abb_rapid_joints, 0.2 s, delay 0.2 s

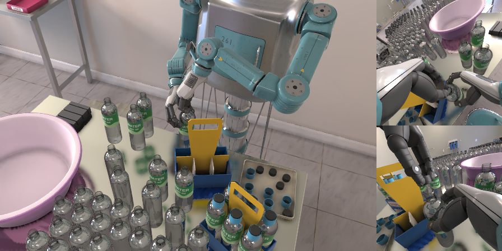R joints -17 13 -17 128 19 -44 53, 365 -65 152, 22 79 -57, 96 -27 0, 51, tips 15 13 125, 21 79 125, 4 80 125. L joints 72 10 -77 110 49 -96 89, 374 -61 247, -24 -14 -96, -97 11 23, 20, tips 16 -29 124, 22 -63 125, 4 -64 125. Torso joints 442. Base. Camera 1123 385 1003, -61 -36 -71, -52 85 2
T_ROB_R: MoveAbsJ [-17.3,12.8,-16.8,128.2,19.0,-43.7,53.1], vmax, fine, tool0;
T_ROB_R: g_MoveTo 51.3;
T_ROB_R: Set_thumb [14.9,13.4,124.5];
T_ROB_R: Set_index [20.9,79.3,125.3];
T_ROB_R: Set_middle [3.6,80.2,125.1];
T_ROB_L: MoveAbsJ [71.9,9.7,-77.3,110.0,49.2,-96.1,89.1], vmax, fine, tool0;
T_ROB_L: g_MoveTo 19.8;
T_ROB_L: Set_thumb [15.5,-28.6,124.2];
T_ROB_L: Set_index [22.1,-63.0,125.0];
T_ROB_L: Set_middle [4.0,-63.8,125.3];
Set_torso [442.2];
Set_base [0.0,0.0,0.0];

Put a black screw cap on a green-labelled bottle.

T_ROB_R: MoveAbsJ [-17.4,12.8,-16.7,128.4,19.1,-43.8,53.0], vmax, fine, tool0;
T_ROB_R: g_MoveTo 36.4;
T_ROB_R: Set_thumb [17.9,35.9,121.2];
T_ROB_R: Set_index [20.2,63.3,122.3];
T_ROB_R: Set_middle [3.9,73.4,123.9];
T_ROB_L: MoveAbsJ [71.6,9.9,-77.5,110.2,48.8,-95.8,89.2], vmax, fine, tool0;
T_ROB_L: g_MoveTo 5.4;
T_ROB_L: Set_thumb [16.6,-49.5,117.3];
T_ROB_L: Set_index [20.3,-50.9,120.8];
T_ROB_L: Set_middle [4.5,-54.7,121.5];
Set_base [0.0,0.1,0.0];
